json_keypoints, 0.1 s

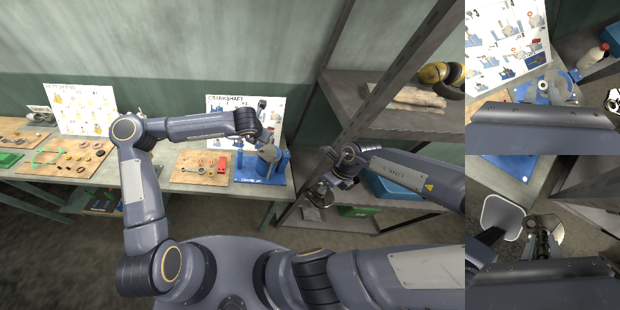R 352 -334 442, 0 0 -100, 54 -84 1, 23. L 525 -82 539, 54 -33 -77, -52 -85 0, 20. Base. Head 4 51. Camera 50 3 997, 63 5 -78, 7 -100 0
{"right": {"points": [351.2, -333.5, 562.1, 340.0, -315.6, 442.0, 363.6, -352.1, 442.2]}, "left": {"points": [459.7, -42.4, 631.5, 514.0, -99.1, 538.6, 535.0, -65.0, 538.7]}, "base": [0.0, 0.0, 0.000], "head": [0.070, 0.889]}

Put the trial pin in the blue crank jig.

{"right": {"points": [351.3, -332.9, 565.4, 346.4, -325.2, 445.4, 357.2, -342.0, 445.5]}, "left": {"points": [459.8, -58.6, 614.7, 518.5, -107.7, 521.8, 529.3, -90.9, 521.8]}, "base": [-0.1, 0.0, 0.000]}
